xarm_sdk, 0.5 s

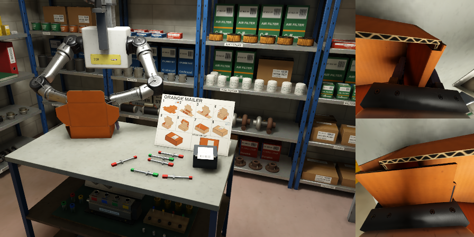R 460 -126 32, 1 -21 -98, -9 97 -21, 69. L 440 113 32, -2 25 -97, -8 97 25, 40. Base. Camera 1986 533 759, -92 -1 -39, -2 100 2
right.set_servo_cartesian([459.7, -125.6, 31.9, -167.7, -0.6, -175.0])
right.set_gripper_position(622)
left.set_servo_cartesian([439.9, 113.3, 31.6, 165.6, 0.1, -175.4])
left.set_gripper_position(365)
base.move(0.0, 0.0, 0.0)

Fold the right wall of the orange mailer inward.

right.set_servo_cartesian([457.1, -120.8, 39.0, -179.5, -0.1, -175.2])
right.set_gripper_position(366)
left.set_servo_cartesian([438.8, 105.9, 39.0, 179.5, -0.2, -175.7])
left.set_gripper_position(366)
